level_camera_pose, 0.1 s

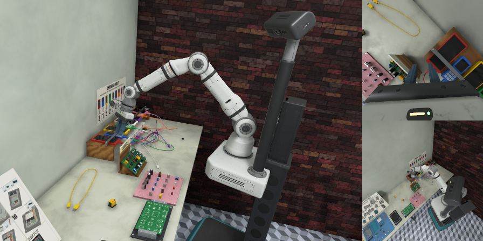R -268 569 1170, -23 95 -19, -64 0 77, 28. Base. Camera 1549, 4 37 93, 99 -12 0
R433642543477595481436500577028 B500500500

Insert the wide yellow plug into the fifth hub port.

R430644525478594475427500568028
